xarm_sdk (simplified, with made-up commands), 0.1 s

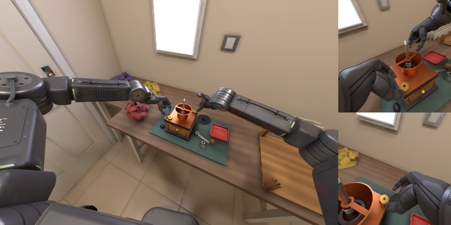R 608 -65 161, 11 42 -90, 97 -26 0, 20, tips 12 17 104, 13 62 105, 6 37 62, -8 34 55, -18 33 50. L 548 98 162, -16 -41 -90, -93 36 0, 20, tips 13 -17 104, 13 -62 105, 5 -36 63, -8 -34 56, -17 -33 50. Base. Camera 135 15 573, 70 13 -70, 18 -98 0
right.set_servo_cartesian([607.8, -64.5, 161.2, -179.9, -25.6, 74.8])
right.set_gripper_position(211)
right.move_thumb(12.5, 16.8, 104.0)
right.move_index(13.1, 61.9, 104.9)
right.move_middle(5.5, 36.9, 62.3)
right.move_ring(-7.9, 33.9, 54.9)
right.move_little(-18.0, 32.7, 50.3)
left.set_servo_cartesian([547.6, 98.2, 161.7, -179.9, -25.7, -111.4])
left.set_gripper_position(211)
left.move_thumb(12.6, -16.6, 104.2)
left.move_index(12.9, -62.3, 105.5)
left.move_middle(5.3, -36.1, 62.8)
left.move_ring(-8.2, -33.8, 55.6)
left.move_little(-17.3, -33.0, 50.1)
base.move(0.0, 0.0, 0.0)

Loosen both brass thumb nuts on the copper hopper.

right.set_servo_cartesian([608.5, -62.3, 155.5, -179.9, -25.6, 74.8])
right.set_gripper_position(208)
right.move_thumb(12.6, 16.6, 104.1)
right.move_index(13.2, 61.9, 104.9)
right.move_middle(5.5, 37.1, 62.0)
right.move_ring(-7.9, 34.0, 54.6)
right.move_little(-17.9, 32.7, 50.4)
left.set_servo_cartesian([546.5, 95.1, 156.0, -180.0, -25.8, -111.3])
left.move_thumb(12.8, -16.7, 104.3)
left.move_index(12.8, -62.5, 105.5)
left.move_middle(5.2, -36.1, 62.9)
left.move_ring(-8.5, -33.7, 55.0)
left.move_little(-17.9, -33.0, 50.3)
base.move(0.1, -0.1, 0.0)
